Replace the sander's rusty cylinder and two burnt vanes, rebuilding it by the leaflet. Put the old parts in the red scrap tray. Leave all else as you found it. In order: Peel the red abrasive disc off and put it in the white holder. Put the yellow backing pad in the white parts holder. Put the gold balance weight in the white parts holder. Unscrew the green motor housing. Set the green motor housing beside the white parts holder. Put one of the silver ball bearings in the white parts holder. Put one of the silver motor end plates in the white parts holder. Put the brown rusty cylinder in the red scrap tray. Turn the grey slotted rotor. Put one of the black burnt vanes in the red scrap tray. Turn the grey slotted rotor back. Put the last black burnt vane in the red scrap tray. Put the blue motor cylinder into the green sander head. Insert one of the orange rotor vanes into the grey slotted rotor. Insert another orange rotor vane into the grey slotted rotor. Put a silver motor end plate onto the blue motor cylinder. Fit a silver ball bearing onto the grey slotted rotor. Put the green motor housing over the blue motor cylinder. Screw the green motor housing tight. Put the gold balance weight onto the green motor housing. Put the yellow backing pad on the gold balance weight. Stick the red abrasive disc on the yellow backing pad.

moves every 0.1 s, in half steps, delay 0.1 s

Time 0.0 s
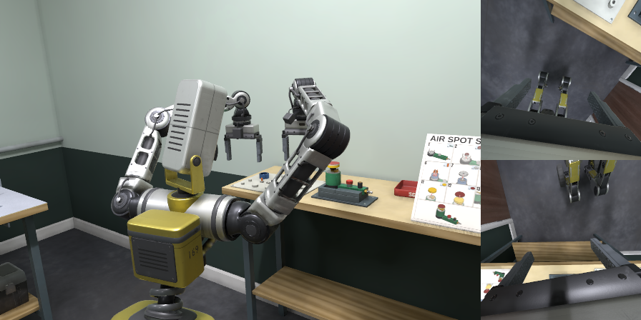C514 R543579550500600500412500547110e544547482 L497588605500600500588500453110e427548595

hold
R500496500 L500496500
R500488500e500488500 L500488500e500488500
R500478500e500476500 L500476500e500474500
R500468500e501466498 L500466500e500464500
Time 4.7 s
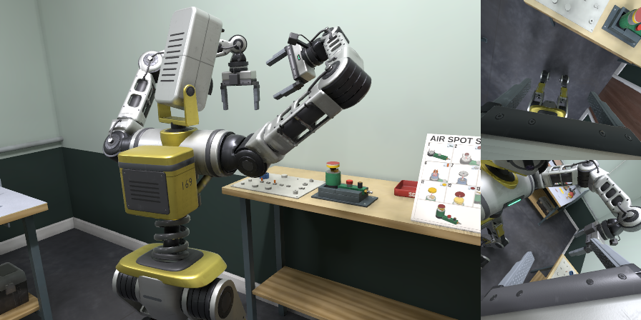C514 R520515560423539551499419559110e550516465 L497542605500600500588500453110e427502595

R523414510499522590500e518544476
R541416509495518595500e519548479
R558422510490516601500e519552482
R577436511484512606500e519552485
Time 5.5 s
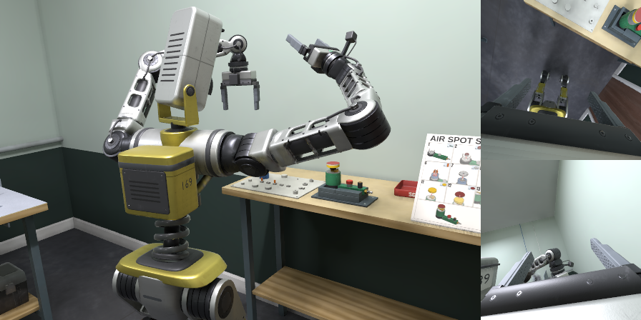C514 R549489567462447575578525557110e558537458 L497542605500600500588500453110e427501595

R601574550454490616500e520550507
R581592549451490609500e517544508
R564606544452490602500e512536507
R551612539452494595500e514532511
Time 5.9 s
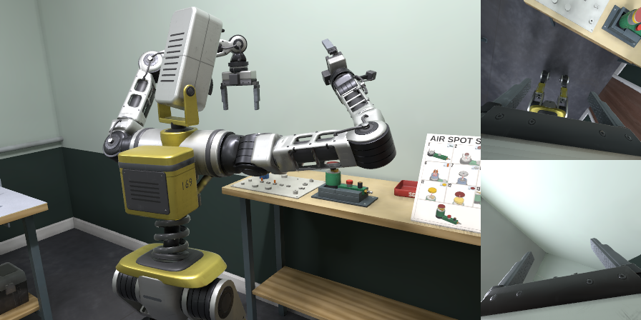C514 R569506578498462592519591538110e562548459 L497542605500600500588500453110e427502595

R537614531453498590500e513528513
R523616523452500585500e513524513
R513618513452504582500e513520515
R501614506451508576500e512514517
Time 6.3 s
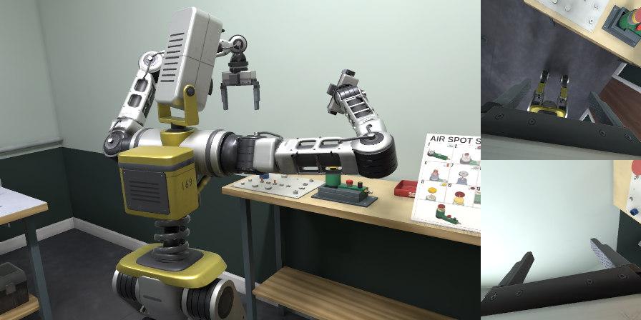C514 R576532585509502600454589503110e565555462 L497542605500600500588500453110e427502595

R492610497451512571500e514512518
R487606487450516568500e514512518
R483598477451518561500e514508518
R482588468451520553500e514504518
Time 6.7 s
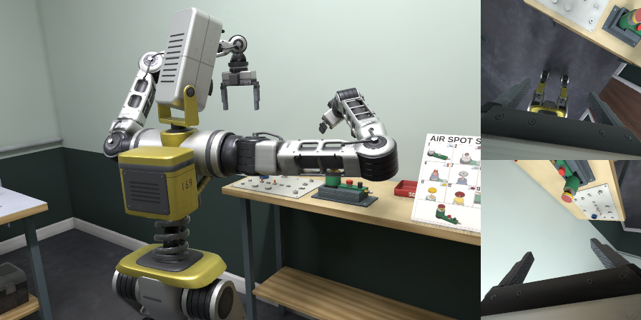C514 R574556583507543590414549483110e568558466 L497542605500600500588500453110e427502595

R482578461451524548500e511502521
R481570455451526541500
R482560451453526535500
R482550448455526529500
